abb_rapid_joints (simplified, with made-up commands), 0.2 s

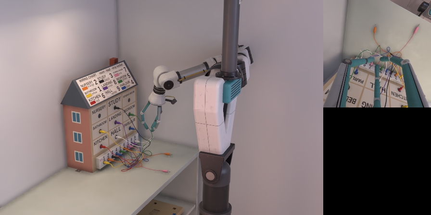R joints 81 83 -100 119 67 -65 -40, 501 -463 161, 25 -4 -97, 14 99 0, 19, tips 0 -16 199, 14 8 199, -14 8 199. Torso joints 523. Base. Camera -472 1439 1011, 41 -85 -33, -90 -43 -1
MoveAbsJ [80.5,83.1,-99.5,119.5,67.2,-64.5,-39.9], v10, fine, tool0;
g_MoveTo 19.3;
Set_thumb [0.0,-15.9,199.4];
Set_index [14.0,8.2,199.4];
Set_middle [-13.7,8.2,199.2];
Set_torso [523.4];
Set_base [0.0,0.0,0.0];

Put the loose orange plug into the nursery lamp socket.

MoveAbsJ [85.0,77.9,-104.3,111.4,76.7,-70.8,-23.1], v200, fine, tool0;
g_MoveTo 19.4;
Set_thumb [0.0,-16.7,199.6];
Set_index [14.5,7.9,199.6];
Set_middle [-13.5,8.1,199.1];
Set_torso [522.2];
Set_base [0.2,0.0,0.0];
